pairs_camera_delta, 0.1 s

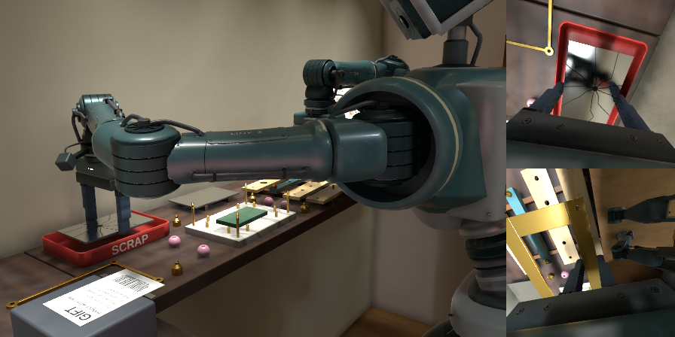R 151 -8 1082, 1 97 23, 80 13 -59, 25. L -277 100 886, 1 97 23, -78 -13 61, 94. Base. Camera 1191, -2 -97 -23

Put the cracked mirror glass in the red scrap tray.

R: position x=+0 y=-1 z=+0 rotation rx=+0.1 ry=+0.0 rz=+0.1 grip=-25 | L: position x=+0 y=+18 z=+5 rotation rx=+0.0 ry=+0.0 rz=+0.0 grip=-9 | base forward=+0 left=+0 turn_left=+0.0
